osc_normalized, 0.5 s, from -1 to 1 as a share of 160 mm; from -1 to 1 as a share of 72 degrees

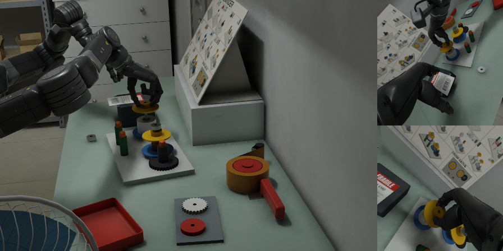R 572 16 985, 0 0 -100, 100 10 0, 25, tips 15 26 124, 23 66 125, 7 66 125, -10 40 61, -21 40 55. L 453 195 1019, 0 0 -100, -82 58 0, 96, tips 15 12 123, 21 -106 124, 4 -106 125, -13 -107 122, -28 -104 102. Base. Camera 442 -1449 1537, 16 90 -40, 98 -19 -4

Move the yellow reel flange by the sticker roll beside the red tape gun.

[0.313, -0.501, 0.065, 0.000, 0.000, 0.000, 0.81, 0.000, 0.012, -0.002, 0.000, 0.000, 0.000, 0.000, 0.000, 0.000, 0.001, 0.007, -0.016, -0.004, 0.006, -0.014, 0.001, -0.003, 0.000, 0.000, 0.000, 0.000, -1.00, 0.000, 0.000, 0.000, 0.000, 0.000, 0.000, 0.000, 0.000, 0.000, 0.000, 0.000, 0.000, 0.000, 0.000, 0.000, 0.000, 0.000, 0.000]
